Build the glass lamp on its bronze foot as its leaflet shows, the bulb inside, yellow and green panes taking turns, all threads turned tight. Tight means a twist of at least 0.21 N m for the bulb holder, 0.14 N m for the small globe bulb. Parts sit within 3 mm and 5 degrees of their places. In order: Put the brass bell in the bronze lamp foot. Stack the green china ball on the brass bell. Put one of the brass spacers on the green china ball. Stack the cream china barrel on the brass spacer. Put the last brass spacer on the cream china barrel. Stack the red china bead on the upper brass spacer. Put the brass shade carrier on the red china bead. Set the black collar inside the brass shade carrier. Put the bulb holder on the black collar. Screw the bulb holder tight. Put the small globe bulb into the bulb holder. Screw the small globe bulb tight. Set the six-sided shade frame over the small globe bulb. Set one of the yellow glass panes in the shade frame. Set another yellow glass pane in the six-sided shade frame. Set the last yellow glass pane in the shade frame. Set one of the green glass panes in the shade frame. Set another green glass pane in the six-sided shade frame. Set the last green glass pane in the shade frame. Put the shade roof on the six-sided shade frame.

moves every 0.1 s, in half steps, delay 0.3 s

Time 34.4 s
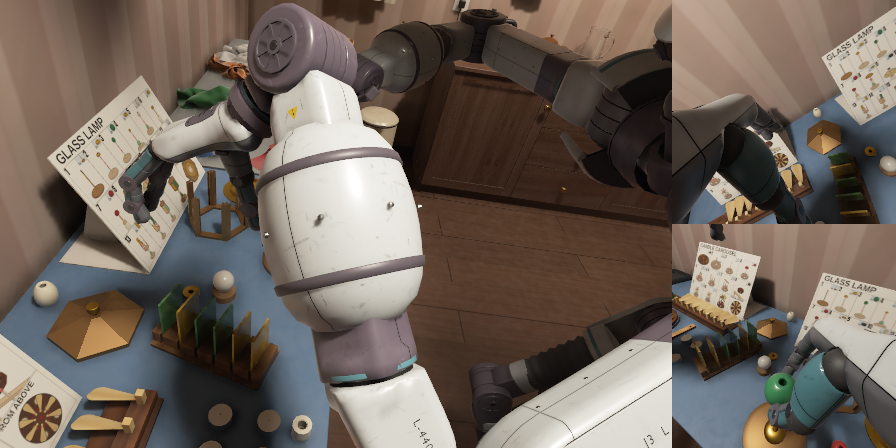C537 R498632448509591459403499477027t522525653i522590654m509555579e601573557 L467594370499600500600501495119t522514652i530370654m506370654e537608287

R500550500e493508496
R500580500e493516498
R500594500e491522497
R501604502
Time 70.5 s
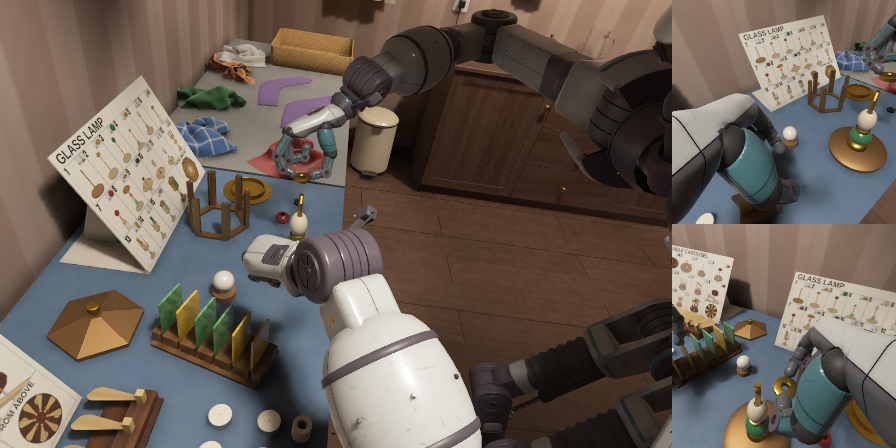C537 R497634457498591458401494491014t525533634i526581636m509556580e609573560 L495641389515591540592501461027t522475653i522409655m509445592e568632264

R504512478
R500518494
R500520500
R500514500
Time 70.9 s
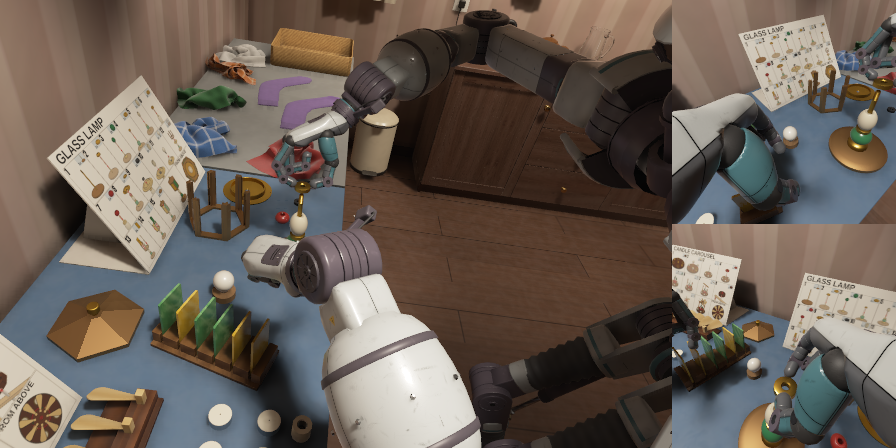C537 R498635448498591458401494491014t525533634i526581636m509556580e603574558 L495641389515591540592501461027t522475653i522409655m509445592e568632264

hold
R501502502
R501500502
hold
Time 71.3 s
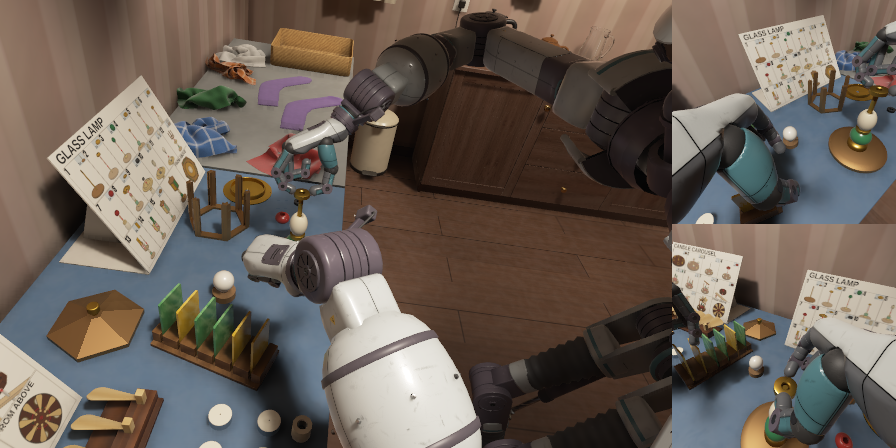C537 R498638447498591458401494491014t525533634i526581636m509556580e602575558 L495641389515591540592501461027t522475653i522409655m509445592e568632264

R500504500
R500518500t502516493i503483492m500500499
R500534500
R500546500e493510496
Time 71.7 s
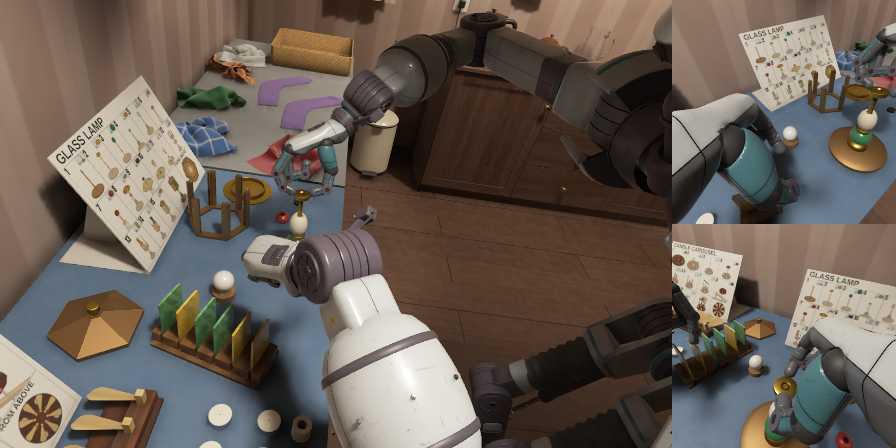C537 R498638447498591458401494491014t525533634i526581636m509556580e602575558 L495641389515590540592501461027t522475653i522409655m509445592e568632263

R501546502
R502538499
R502526499
R500512500
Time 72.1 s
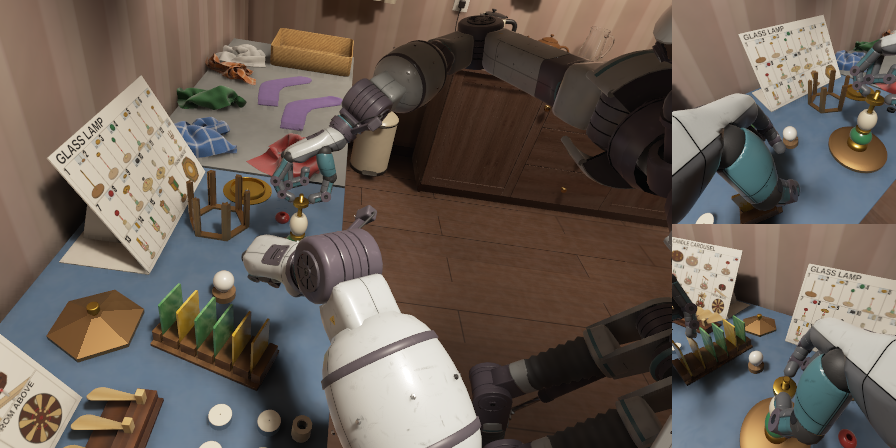C537 R498644447498591458401494491014t525533634i526580636m509556579e601577557 L495641389515591540592501461027t522475653i522409655m509445592e568632264

hold
hold
Rt501512495i503487494
Rt500504498i501495498
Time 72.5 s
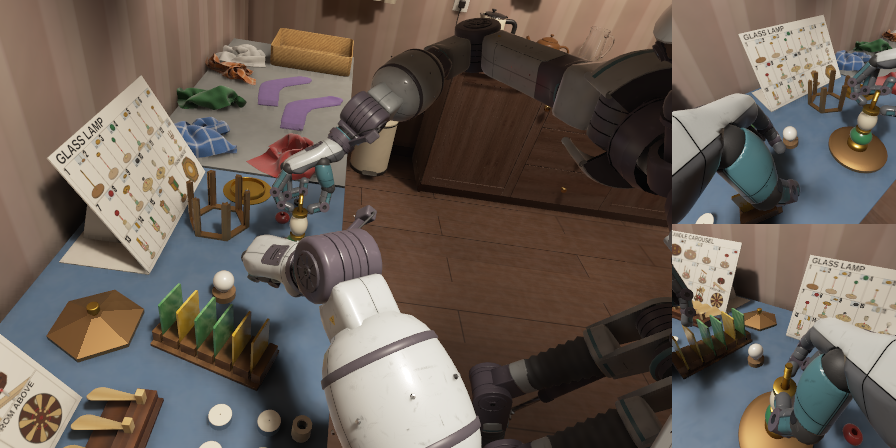C537 R498650448498591458401494491014t525533634i526581636m509556579e601579557 L495641389515591540592501461027t522475653i522409655m509445592e568632264

Rt500499500i500501500
hold
Rt500498500
Rt500497500i499504500m500499503
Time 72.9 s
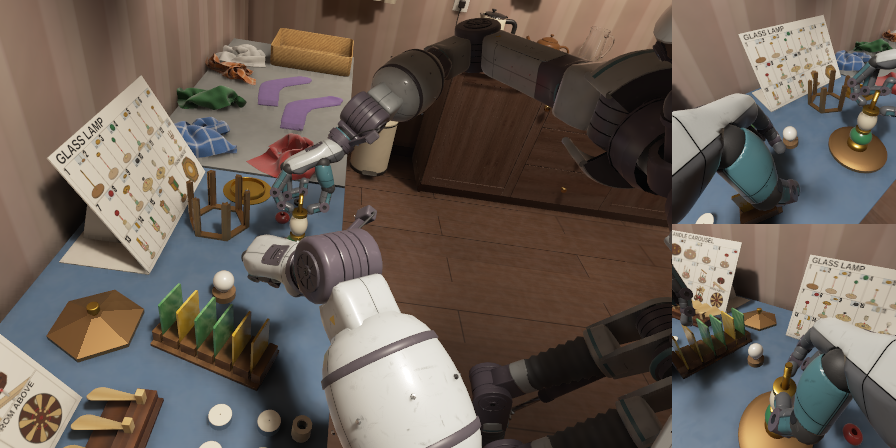C537 R498650448498591458401494491014t525533634i526581636m509556579e601579557 L495641389515590540592501461027t522475653i522409655m509445592e568632264

Rt500495500i499507499m500500507
Rt499492500i499509499m500500507
Rt499493502i499508499m500500508
Rt499496500m500500507
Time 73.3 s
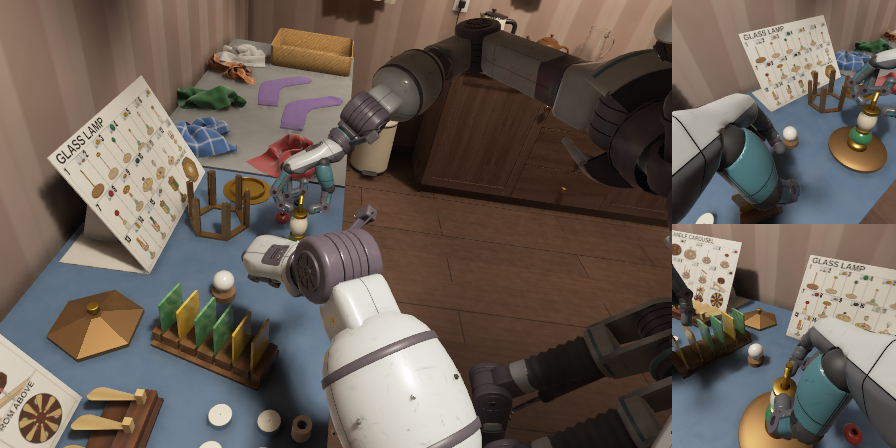C537 R498650447498591458401494491017t525531634i526582636m509555579e601579557 L495641389515590540592501461027t522475653i522409655m509445592e568632264

Rt500500499m500499505
Rm500500503
hold
hold
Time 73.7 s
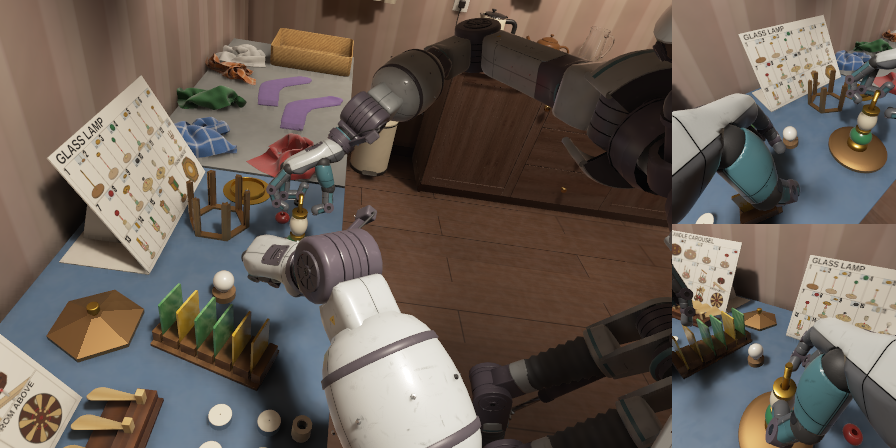C537 R498650447498591458401494491030t524523635i524592635m509555590e601579557 L495641389515590540592501461027t522475653i522409655m509445592e568632264

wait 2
R501498502
R498488515
R497476532
R494466550
R491468561
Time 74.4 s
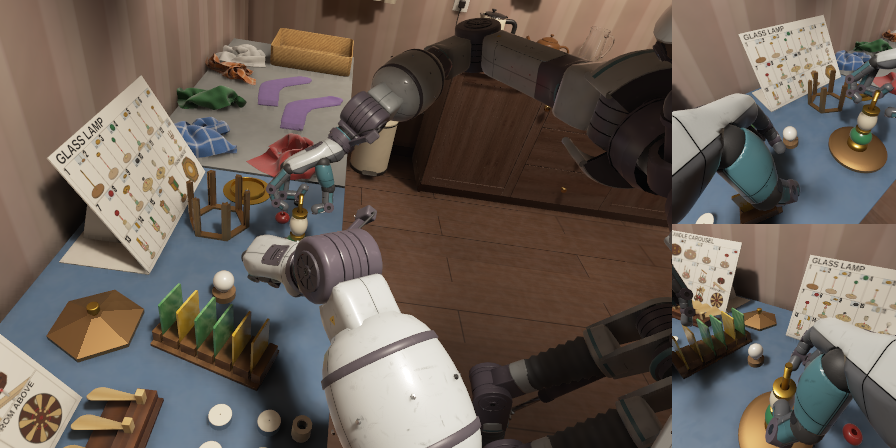C537 R498650448498591458401494491029t524524633i524593635m509555593e601578557 L495641389515590540592501461027t522475653i522409655m509445592e568632264

R485494569
R480526575499498498500e523492508
R477556576499496496500
R475568576499496498500
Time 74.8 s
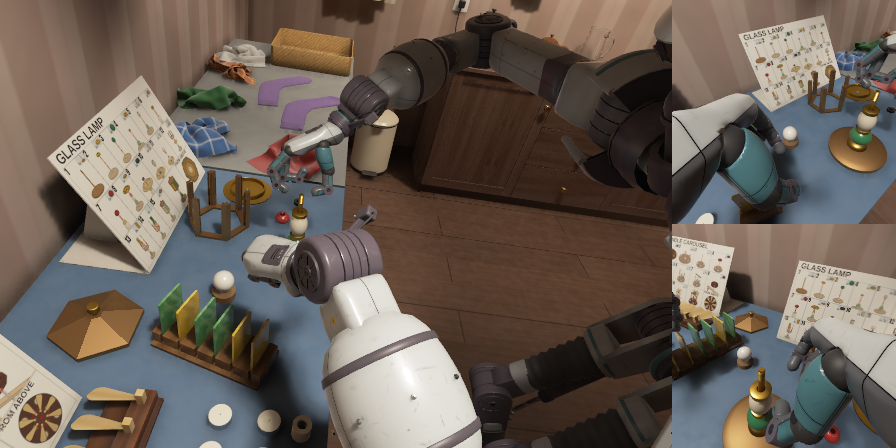C537 R497644458498591458401493491029t524524633i524593635m509555593e607576559 L495641389515590540592501461027t522475653i522409655m509445592e568632264

R476574574501496498500
R477576576501496498500
R476572574501496498500
R477570569501496498500
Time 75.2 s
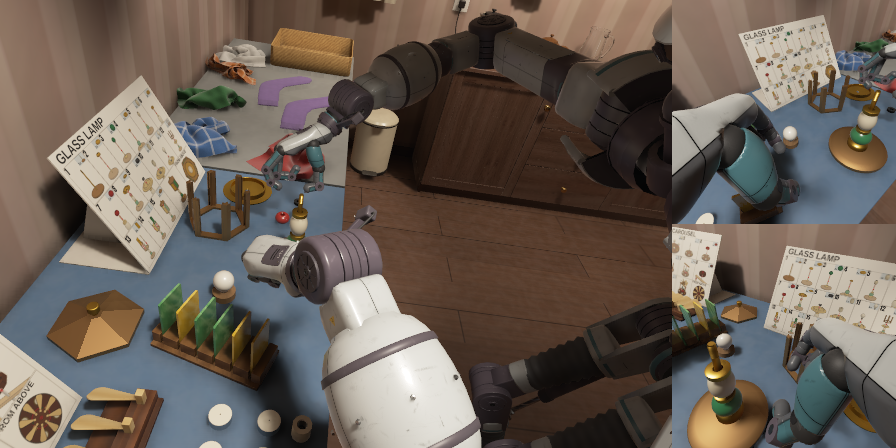C537 R492655473501590457401495488029t524524633i524593635m509555593e610576560 L495641389515590540592501461027t522475653i522409655m509445592e568632263

R481554556
R487540539501498498500
R494520521
hold
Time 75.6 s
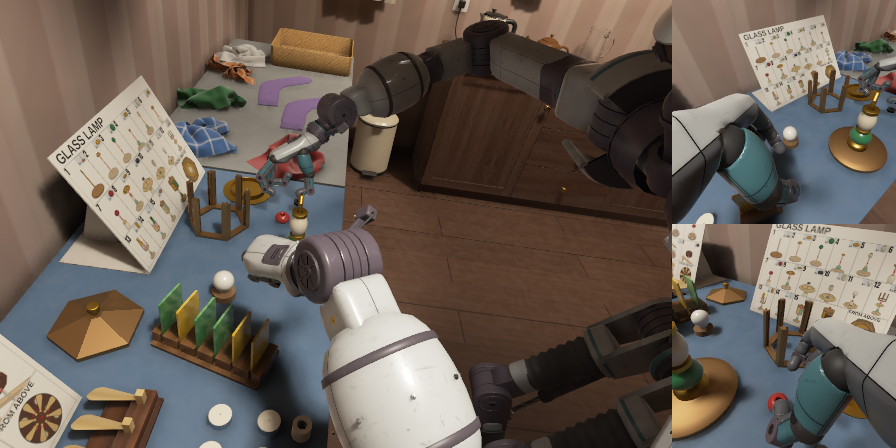C537 R488669487504590458401498485029t524524633i524593635m509555593e608580560 L495641389515591540592501461027t522475653i522409655m509445592e568632264

hold
hold
R501510489e493496498
R501522477e484498494
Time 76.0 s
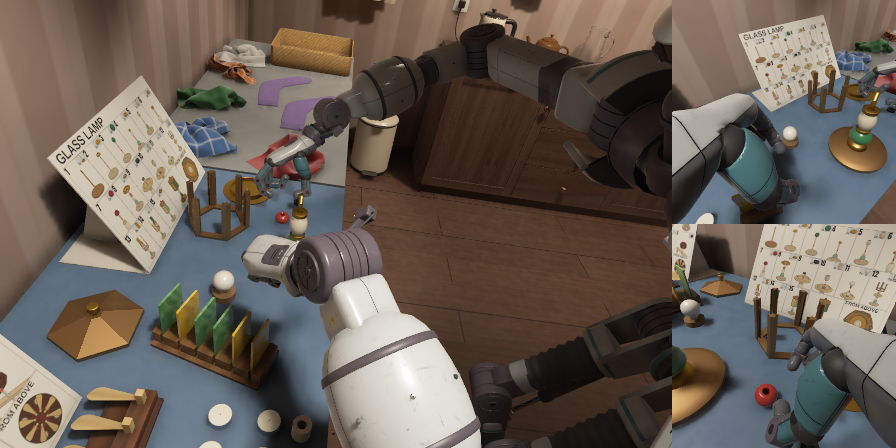C537 R487673491506591458401499484029t524524633i524593635m509555593e607582559 L495641389515591540592501461027t522475653i522409655m509445592e568632264

R504532465
R504538465
R505538474
R502532485
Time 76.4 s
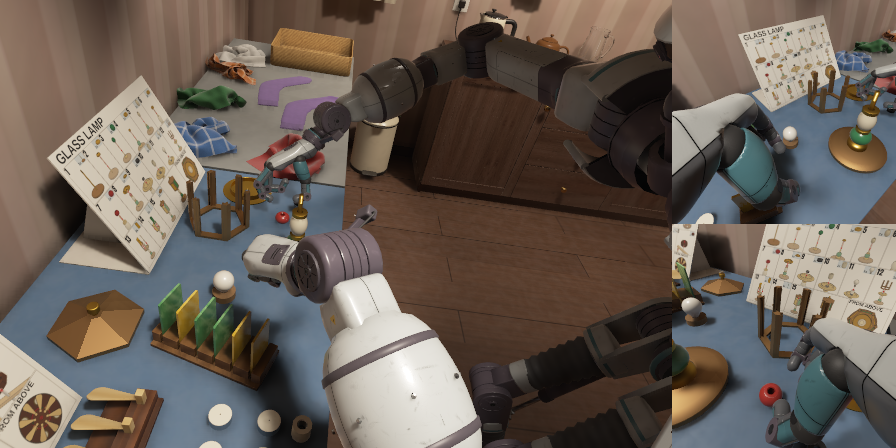C537 R487676488505591458401499484029t524524633i524593635m509555593e606582559 L495641389515591540592501461027t522475653i522409655m509445592e568632264

R501528496
R499524498
R500516500
hold
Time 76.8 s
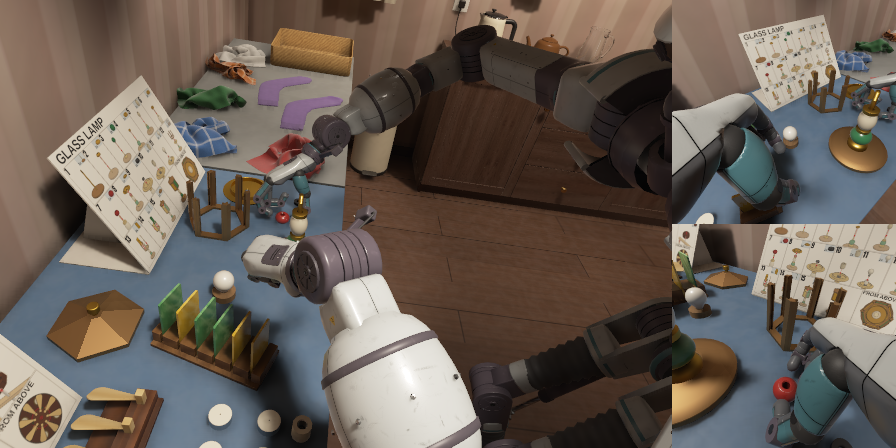C537 R488683484505591458401499484029t524524633i524593635m509555593e602584557 L495641389515591540592501461027t522475653i522409655m509445592e568632264

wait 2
Rt500503500i501496500
Rt500504500i501495500
Ri501495500
Rt500504500i500495500
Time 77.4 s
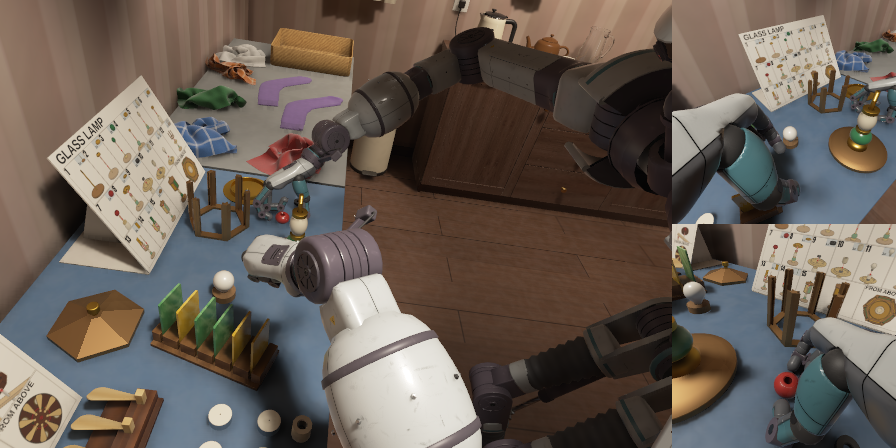C537 R488685483505591458401498484029t524524633i524593635m509555593e601585557 L495641389515590540592501461027t522475653i522409655m509445592e568632264

Ri500495500
Rt500503500i501495500
Rt500501500i500500501
Rt500503499i501495498m500500499
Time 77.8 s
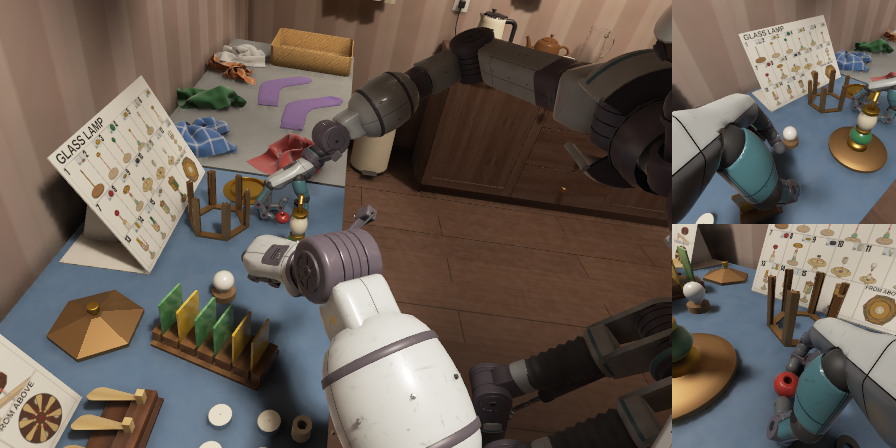C537 R488685483505591458401498484022t524528633i525587635m509555593e601585557 L495641389515590540592501461027t522475653i522409655m509445592e568632264

Rt501509496i502490495m500499496
Rt501514495i502485493
Rm500500496
Rt501515496i502485495m500500496
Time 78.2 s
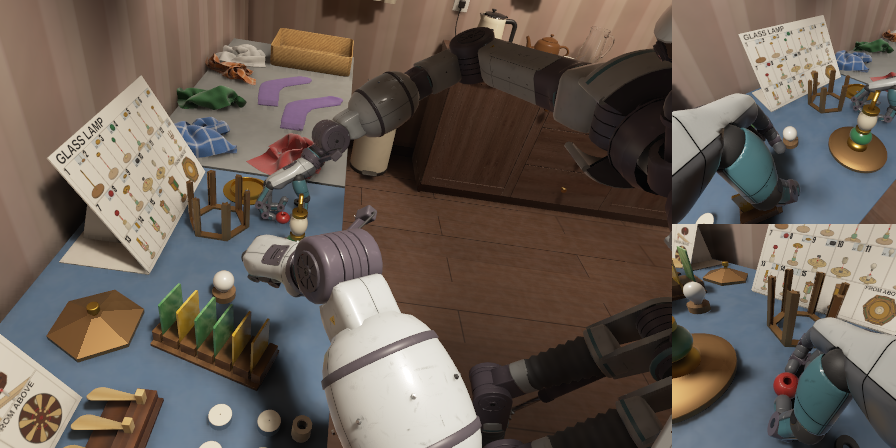C537 R488685484505591458401498484018t524530633i526583635m509555592e601585557 L495641389515590540592501461027t522475653i522409655m509445592e568632264

Rt501515495m500500496
Rm500500496
Ri503485494m500500496
R500498500
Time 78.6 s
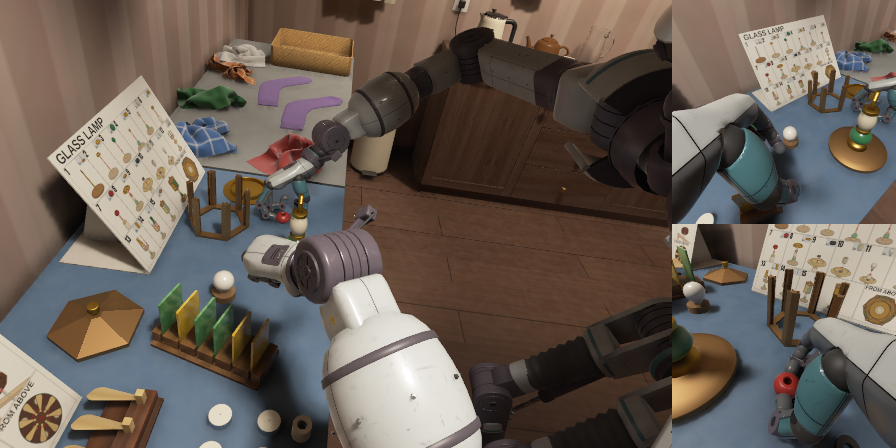C537 R488685483505591458401498484016t525532633i526582635m509554586e601585557 L495641389515590540592501461027t522475653i522409655m509445592e568632264

R500488500m500500497
R500474500
R500450500m500501498
R499428498e517472509
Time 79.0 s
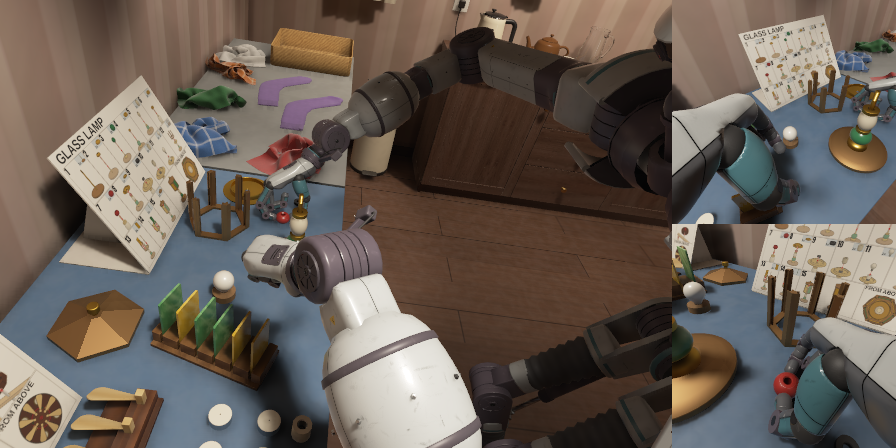C537 R488685484505591458401499484016t524532633i526583635m509554582e601585557 L495641389515590540592501461027t522475653i522409655m509445592e568632264

R501406496e524468512
R503394491e529466512
R510394476e524468510
R515400460e517468508
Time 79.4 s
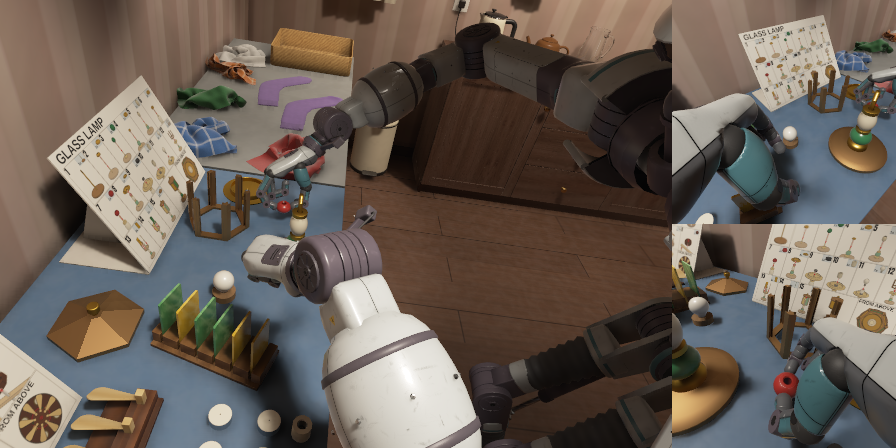C537 R488674483505591458401498484016t524532633i526583635m509555579e604582558 L495641389515590540592501461027t522475653i522409655m509445592e568632264

R520410440
R523416431 L500500500
R527422423
R528428425
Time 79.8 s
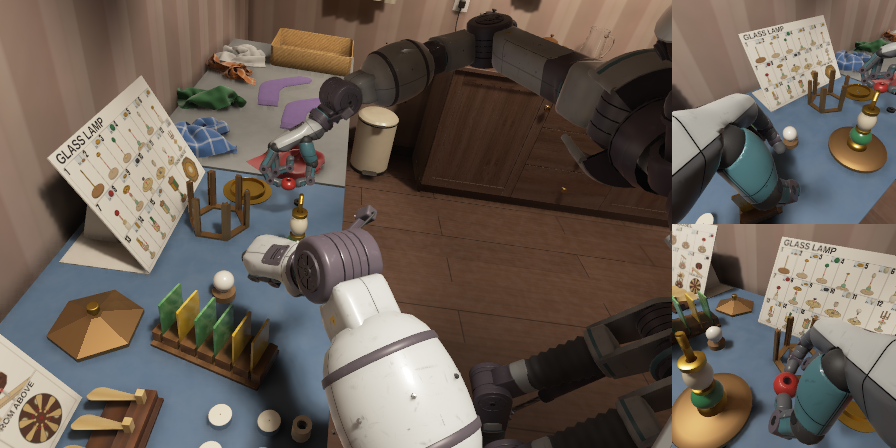C537 R490653478505591458401498485016t524532633i526583635m509555579e609575560 L495641389515590540592501461027t522475653i522409655m509445592e568632264

R524442434
R517456451
R509476472
R503490489498498501500
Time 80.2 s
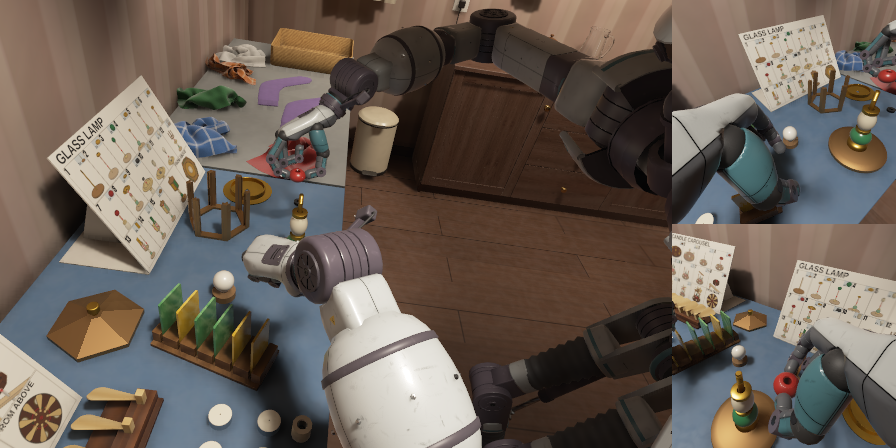C537 R495638463505591459401498485016t524532633i526583635m509555579e608572560 L495641389515590540592501461027t522475653i522409655m509445592e568632264

R500500500
hold
hold
R502502479
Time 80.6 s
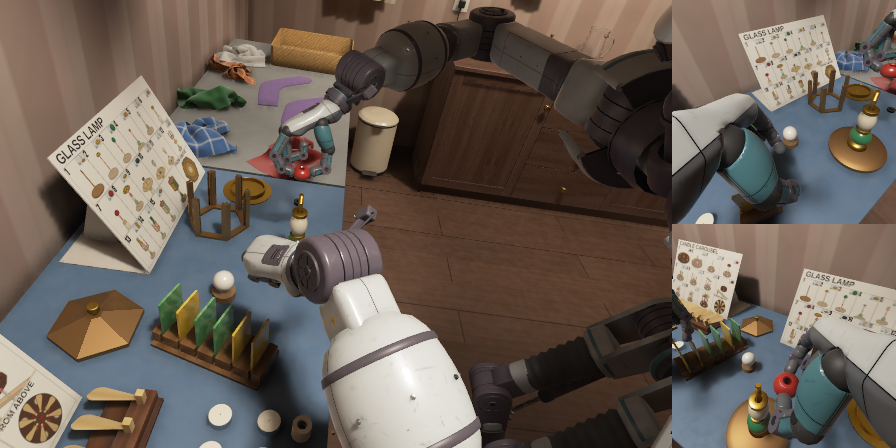C537 R497633458505591458401498484016t524532633i526583635m509555579e607571559 L495641389515590540592501461027t522475653i522409655m509445592e568632264

R506502458e477494492
R509504445
R509506452
R505514467
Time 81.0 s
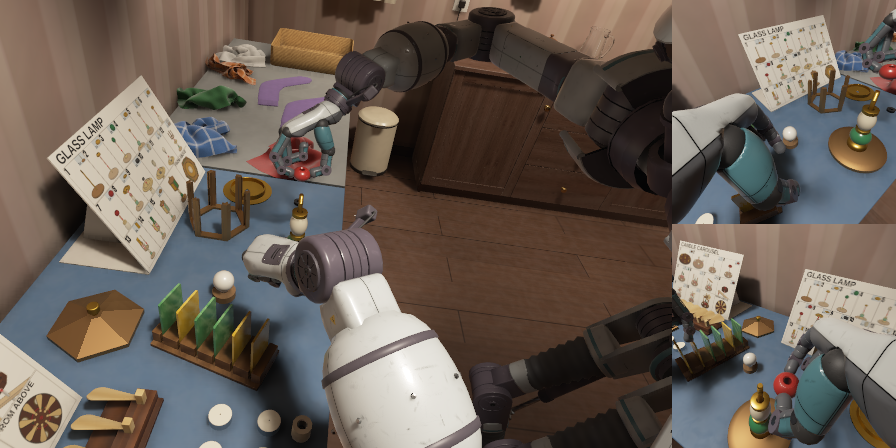C537 R497634456505591458401498484016t524532633i526583635m509555579e606571559 L495641389515591540592501461027t522475653i522409655m509445592e568632264

R502516485t502514494m500501499
R501518498
R500518500
R500512500
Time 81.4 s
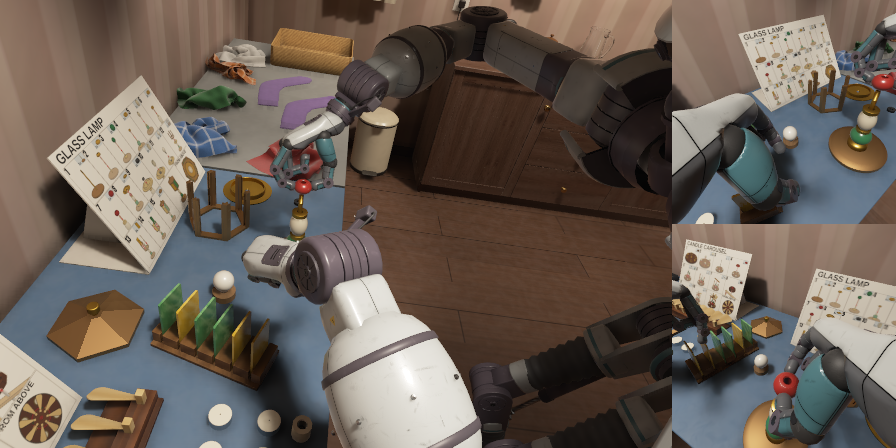C537 R498636447505591458401498484016t524532633i526583635m509555579e601571557 L495641389515590540592501461027t522475653i522409655m509445592e568632264

hold
hold
hold
R500514500
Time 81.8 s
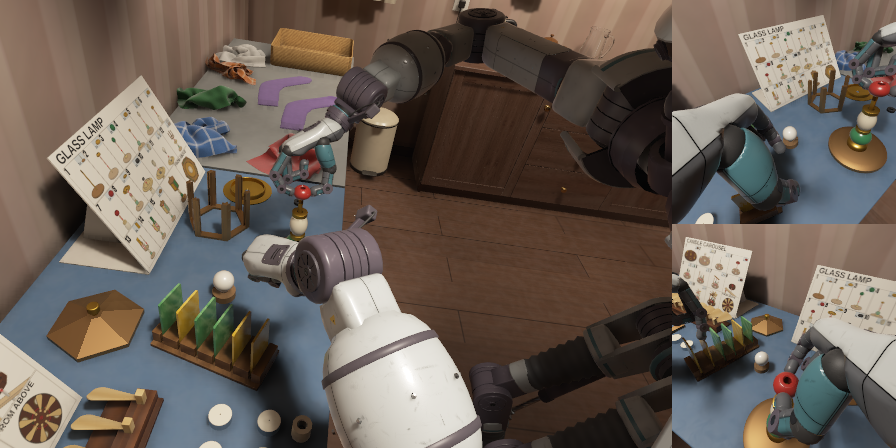C537 R498639447505591458401498484016t525533633i526583635m509556579e600572557 L495641389515591540592501461027t522475653i522409655m509445592e568632264

R500530500
R500538500
R500536500
R501528502
R501520502e495500497
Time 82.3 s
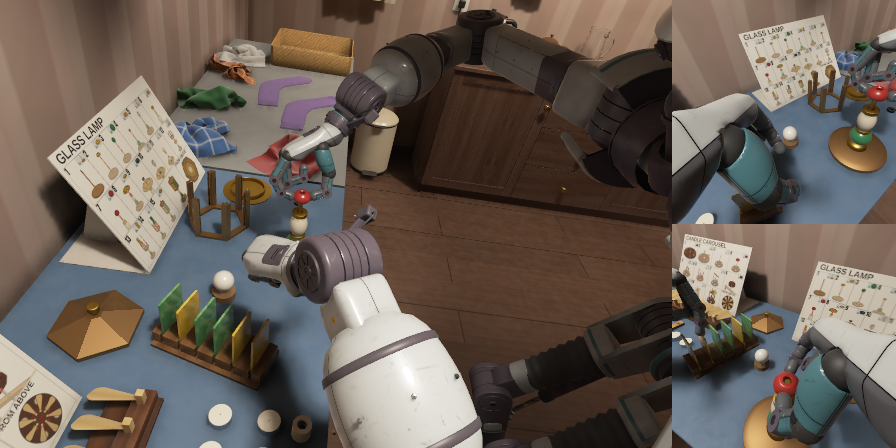C537 R498642447505591458401498484016t525533633i526583635m509556579e600573557 L495641389515591540592501461027t522475653i522409655m509445592e568632264

R500510500
hold
hold
hold
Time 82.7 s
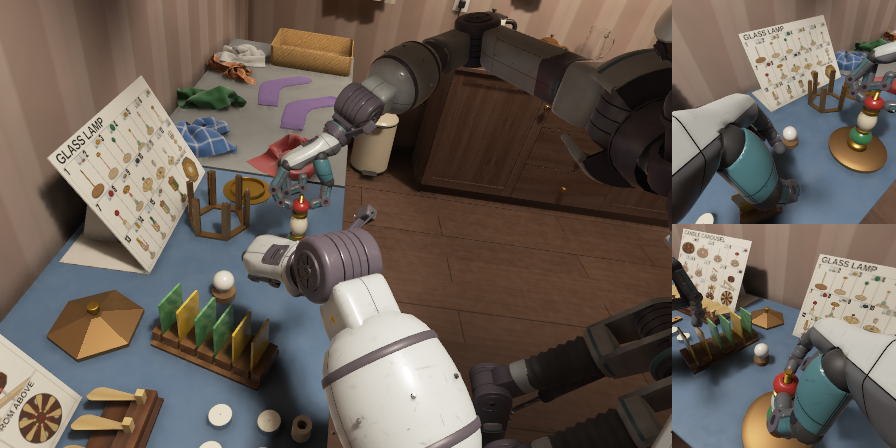C537 R498647447505591458401498484016t525533633i526583635m509556579e599575557 L495641389515591540592501461027t522475653i522409655m509445592e568632264

Rt501507498i501492497
Rt500499500i500499500
Ri500501500
hold
Rt500499499
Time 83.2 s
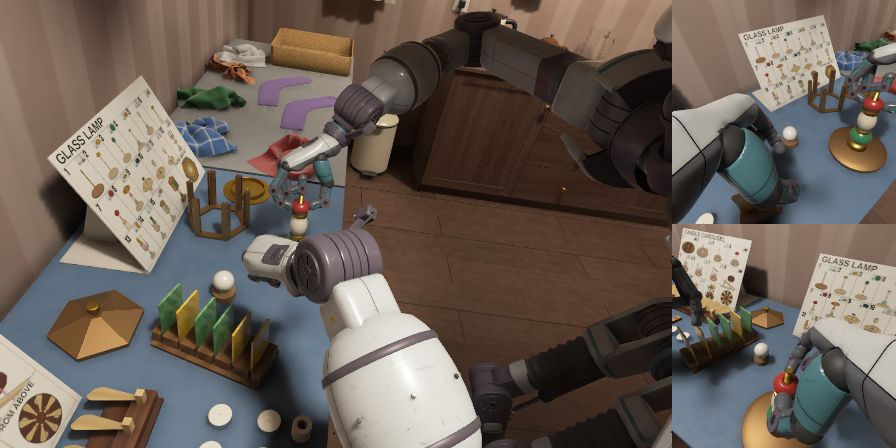C537 R498648447505591458401498484017t525533633i526583635m509556579e599575557 L495641389515591540592501461027t522475653i522409655m509445592e568632264

Ri500500499
Rt500495500i500504499m500500501
Rt499491502i498509500m500499506
Rt495489509i497511506m500500507
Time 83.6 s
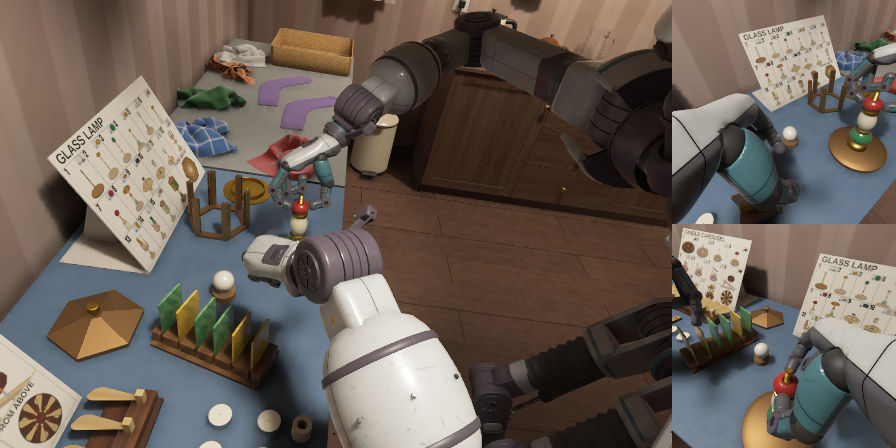C537 R498648447505591458401498484019t525531633i526585636m509556579e599575557 L495641389515590540592501461027t522475653i522409655m509445592e568632264

Rt494490513i497507509m500500507
Rt497492515i497509515m500500507
Rt500492511i498509513m500499506
Rt503492506m500499505
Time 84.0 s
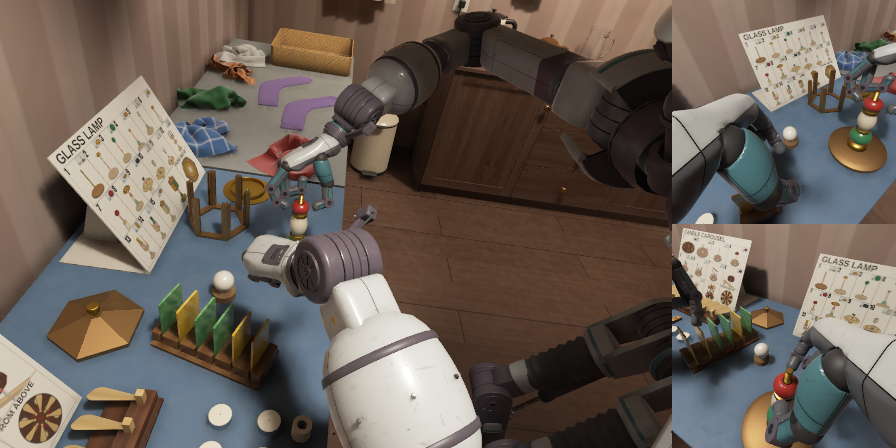C537 R498648447505591458401498484032t524522636i524594637m509555584e599575557 L495641389515590540592501461027t522475653i522409655m509445592e568632264

Rt503489503i500510503
Rt502490501i500511501
Rt501488500i500512500
Rt498489500i500510500
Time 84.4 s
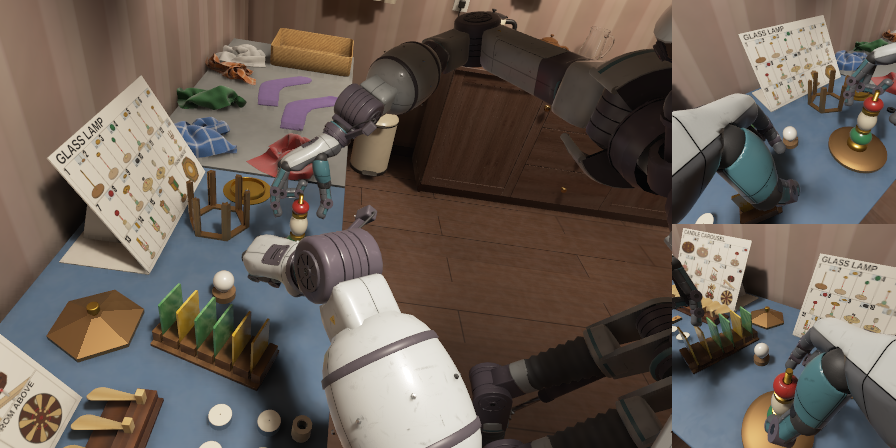C537 R498648447505591458401498484050t522510652i521606654m509555592e599575557 L495641389515590540592501461027t522475653i522409655m509445592e568632264

hold
hold
hold
hold
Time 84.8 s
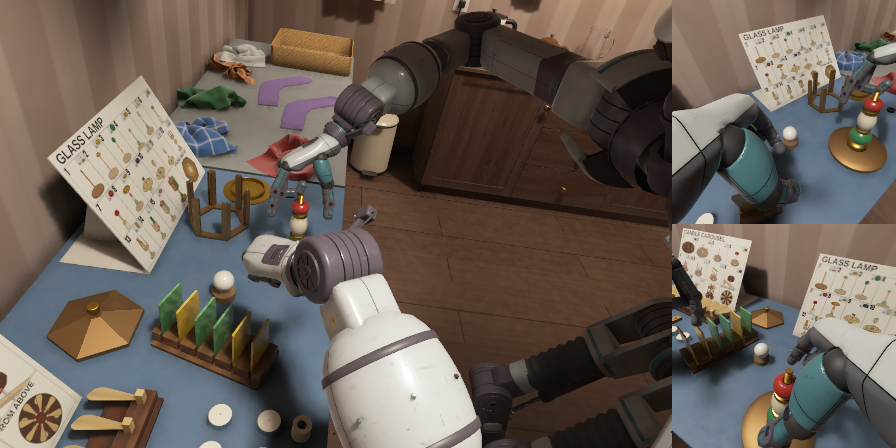C537 R498648447505591458401498484072t523495654i521621655m509554593e599575557 L495641389515590540592501461027t522475653i522409655m509445592e568632264

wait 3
R498494509
R495482526
R492468544
R491458553
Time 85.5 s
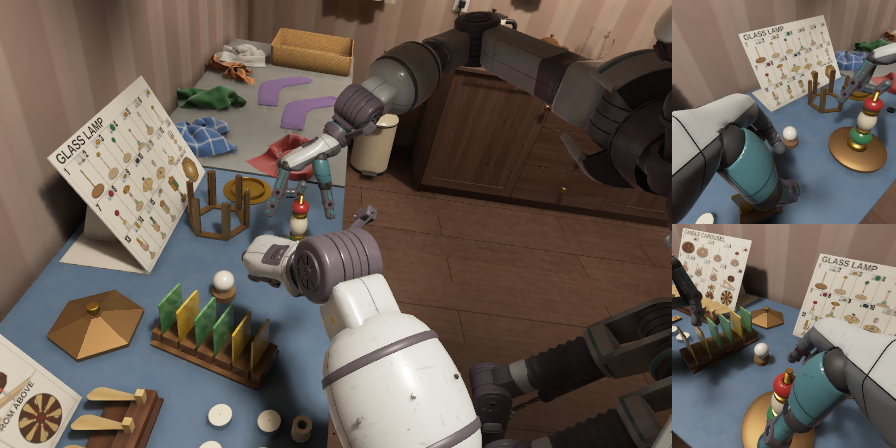C537 R498647447505591458401498484076t521492654i521623655m509554593e599575557 L495641389515590540592501461027t522475653i522409655m509445592e568632264

R485464563498504499500
R474480573496510499500
R463500586493516498500
R453510593489522499500e525502507
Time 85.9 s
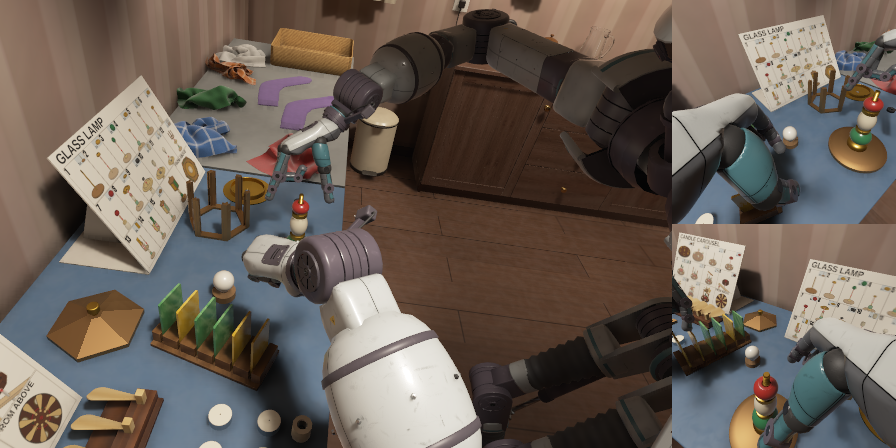C537 R497641456504591458401497484076t521492654i521623655m509554593e604573558 L495641389515590540592501461027t522475653i522409655m509445592e568632264

R450516598487524500500e521498506
R450518598488524501500
R452524598490524501500
R451528596490526501500
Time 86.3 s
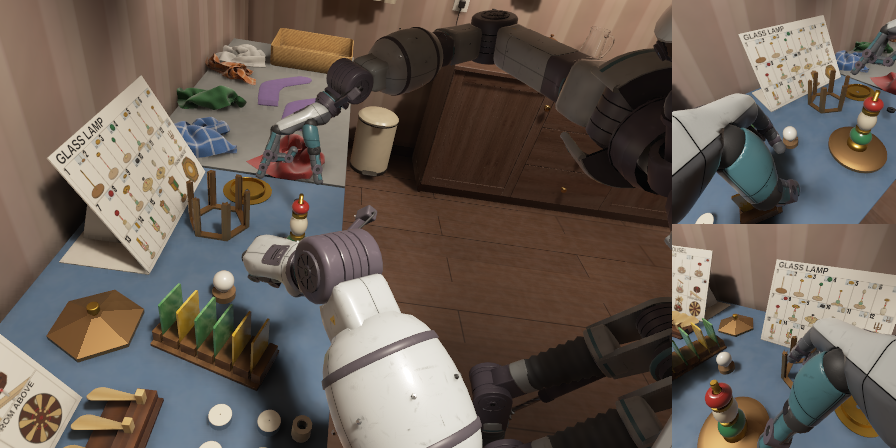C537 R489641473500588452400498496076t521492654i521623655m509554593e610573560 L495641389515590540592501461027t522475653i522409655m509445592e568632264

R453540593489528499500
R453548589488528501500
R457558586488528502500
R461568580488526503500e484514494
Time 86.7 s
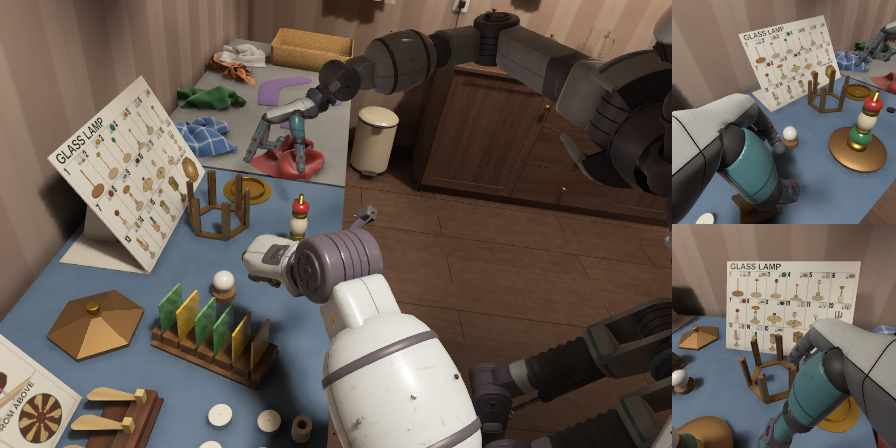C537 R479646492492584446401499513076t521492654i521623655m509554593e612574561 L495641389515591540592501461027t522475653i522409655m509445592e568632264

R463574573488526503500
R466578567490526503500
R473574556492522502500
R481558541495516504500
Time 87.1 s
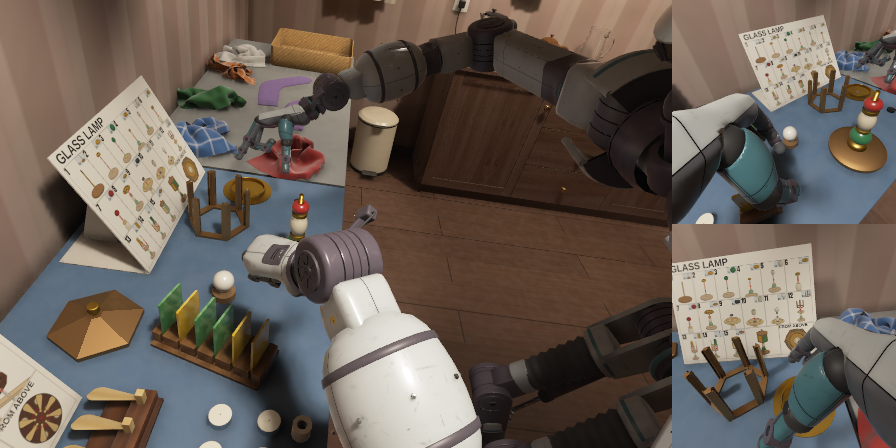C537 R470657509481578441405500531076t521492654i521623655m509554593e610578560 L495641389515591540592501461027t522475653i522409655m509445592e568632264

R488534524497512503500
R495516510
hold
hold
